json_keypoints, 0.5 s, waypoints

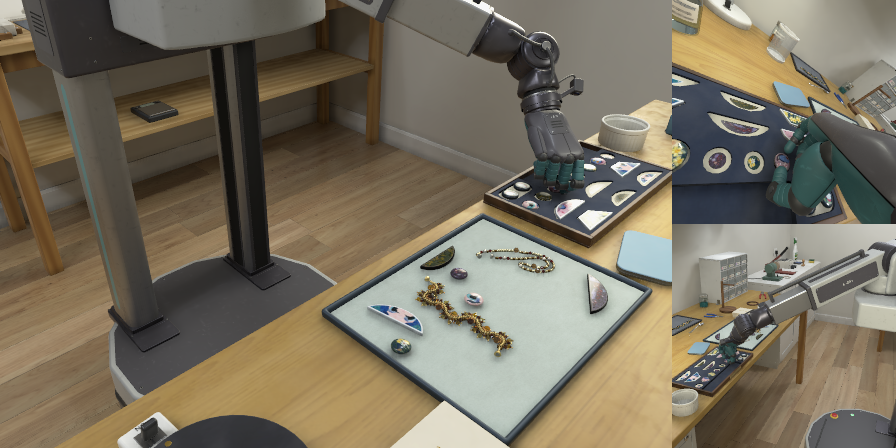R 608 302 763, 3 -1 -100, 87 -49 3, 7, tips 18 29 104, 18 67 105, 6 35 85, -9 31 77, -18 32 68. Base. Camera 989 -553 1234, -63 57 -53, 67 74 0
{"arm": {"points": [604.1, 303.2, 882.9, 596.0, 308.9, 762.5, 619.4, 295.7, 763.3], "thumb": [17.8, 29.1, 104.3], "index": [18.3, 66.5, 105.3], "middle": [6.1, 35.3, 85.1], "ring": [-8.5, 30.5, 76.6], "little": [-17.9, 31.7, 68.5]}, "base": [0.0, 0.0, 0.000]}

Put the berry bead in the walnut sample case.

{"arm": {"points": [604.3, 303.4, 892.6, 596.1, 309.1, 772.3, 619.6, 295.9, 773.1], "thumb": [17.7, 29.7, 104.3], "index": [18.2, 65.7, 105.0], "middle": [6.0, 35.7, 85.9], "ring": [-8.4, 31.3, 77.8], "little": [-17.9, 32.7, 70.8]}, "base": [0.0, 0.4, 0.000]}
